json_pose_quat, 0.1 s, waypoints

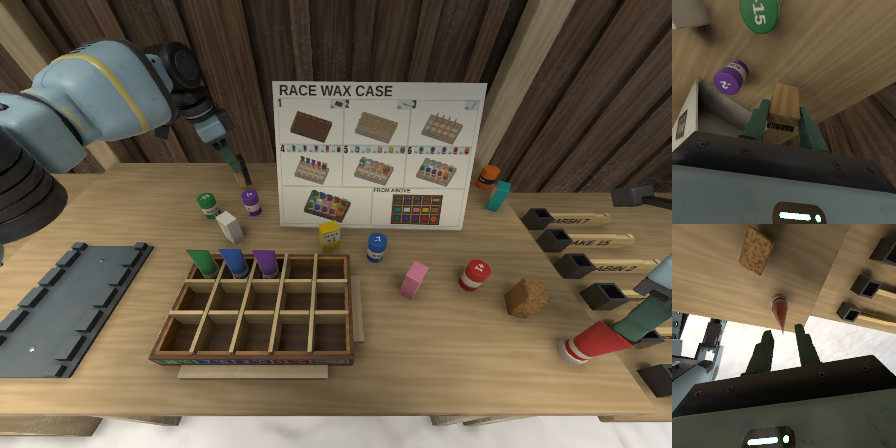R 330 -374 123, -15 -9 -99, 46 -89 1, 30. L 723 247 96, 11 -18 -98, 86 51 0, 39. Base. Head 0 47. Camera 215 0 422, 68 0 -73, 0 -100 0
{"right": {"position": [0.330, -0.374, 0.123], "rotation": [0.024, 0.968, 0.236, -0.082], "gripper": 0.030}, "left": {"position": [0.723, 0.247, 0.096], "rotation": [0.093, 0.494, 0.863, -0.054], "gripper": 0.039}, "base": [0.000, 0.000, 0.000], "head": [-0.001, 0.822]}

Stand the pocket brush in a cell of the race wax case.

{"left": {"position": [0.706, 0.236, 0.135], "rotation": [0.088, 0.577, 0.810, -0.063], "gripper": 0.037}, "head": [-0.007, 0.820]}
